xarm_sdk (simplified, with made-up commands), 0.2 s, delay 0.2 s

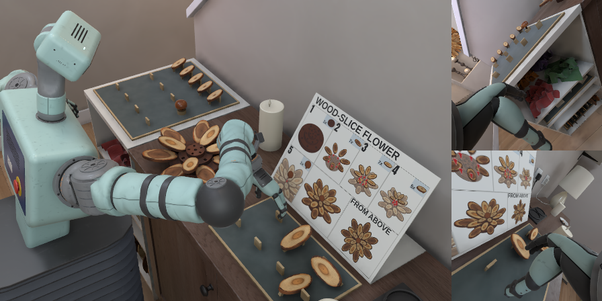R 488 -336 923, 14 7 -99, 19 -98 -5, 71, tips 13 -2 105, 18 81 105, 4 81 105. L 178 491 809, 0 0 -100, -100 0 0, 81, tips 13 10 103, 18 -89 104, 3 -90 105. Base. Camera -66 -1066 1816, 40 68 -62, 86 -51 -1
right.set_servo_cartesian([487.5, -335.5, 923.0, -177.3, -8.6, 10.5])
right.set_gripper_position(747)
right.move_thumb(12.6, -2.3, 104.7)
right.move_index(18.1, 81.0, 105.4)
right.move_middle(3.9, 81.3, 104.7)
left.set_servo_cartesian([178.3, 490.9, 808.7, -179.7, -0.3, -90.1])
left.set_gripper_position(850)
left.move_thumb(12.8, 10.4, 103.3)
left.move_index(17.8, -89.1, 104.3)
left.move_middle(3.4, -89.5, 105.2)
base.move(0.0, 0.0, 0.0)

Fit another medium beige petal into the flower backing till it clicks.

right.set_servo_cartesian([503.1, -407.7, 915.6, -180.0, -13.4, 2.5])
right.set_gripper_position(749)
right.move_thumb(12.7, -1.4, 104.6)
right.move_index(17.9, 81.1, 105.6)
right.move_middle(3.9, 81.1, 104.7)
left.set_servo_cartesian([178.5, 491.0, 808.6, -179.8, -0.3, -90.1])
left.move_thumb(12.7, 10.3, 103.3)
base.move(0.0, -0.2, 0.0)
